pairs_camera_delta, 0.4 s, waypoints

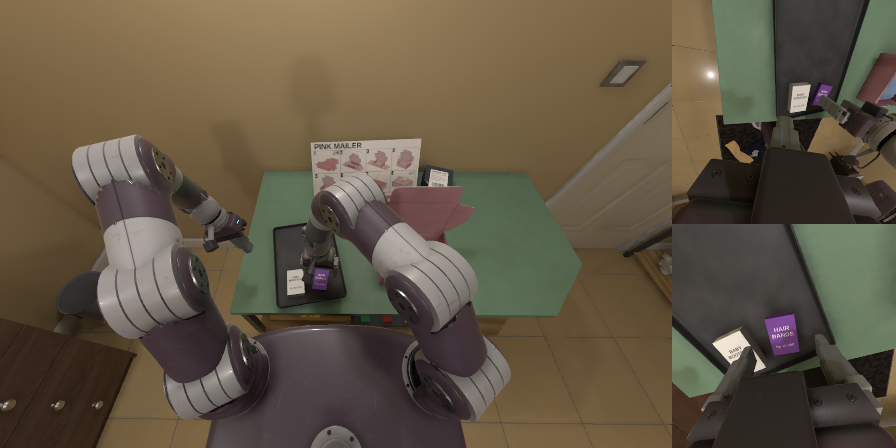R -51 158 847, 0 59 81, 99 10 -8, 86. L -266 70 767, 38 60 71, 93 -22 -31, 0. Base. Head 0 54. Camera 1600, 0 -58 -81

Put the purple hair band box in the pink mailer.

R: position x=-2 y=+22 z=+49 rotation rx=+0.2 ry=+0.2 rz=-0.1 grip=-14 | L: position x=+0 y=+0 z=+0 | base forward=+0 left=+0 turn_left=+0.0
